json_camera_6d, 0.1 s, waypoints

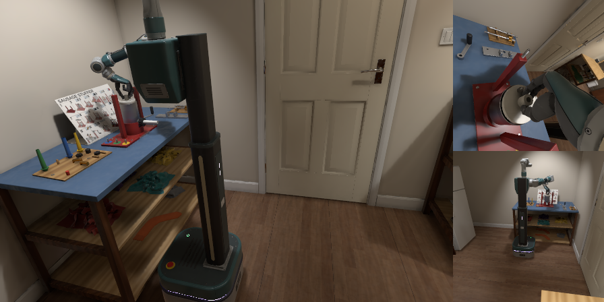R -591 -322 1595, 9 90 42, 85 -29 43, 17, tips 14 29 124, 23 62 125, 6 60 125, -10 43 56, -22 42 51. Base. Camera 1349, -7 -90 -43
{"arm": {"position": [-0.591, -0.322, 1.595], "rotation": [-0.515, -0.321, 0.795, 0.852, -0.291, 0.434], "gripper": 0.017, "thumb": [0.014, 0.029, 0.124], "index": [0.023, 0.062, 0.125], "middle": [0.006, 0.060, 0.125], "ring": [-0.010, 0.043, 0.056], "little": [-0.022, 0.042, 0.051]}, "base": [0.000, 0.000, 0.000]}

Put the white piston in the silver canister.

{"arm": {"position": [-0.591, -0.319, 1.597], "rotation": [-0.500, -0.330, 0.801, 0.862, -0.279, 0.423], "gripper": 0.003, "thumb": [0.015, 0.045, 0.119], "index": [0.022, 0.052, 0.121], "middle": [0.006, 0.055, 0.123], "ring": [-0.010, 0.043, 0.056], "little": [-0.021, 0.041, 0.052]}, "base": [0.000, 0.000, 0.000]}
